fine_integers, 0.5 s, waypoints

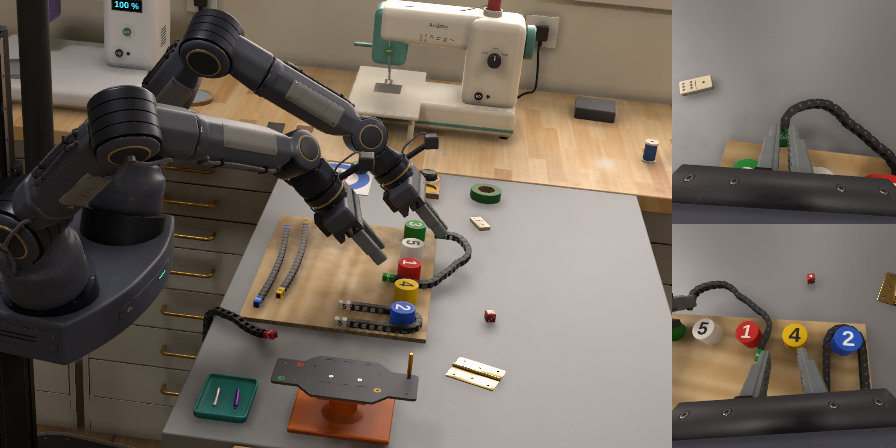R 592 -22 971, 62 24 -75, 31 -95 -5, 30. L 663 190 931, 66 11 -74, 17 -99 0, 9. Camera 901 -1648 1789, -21 88 -42, 96 26 7
59193,-2187,97127,-27637,-4188,-10409,3046,66281,18953,93072,-28665,-2493,-10992,862

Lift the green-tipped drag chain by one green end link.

60375,2661,95761,-27621,-5593,-10373,3046,66277,18926,92441,-28673,-2498,-10979,0
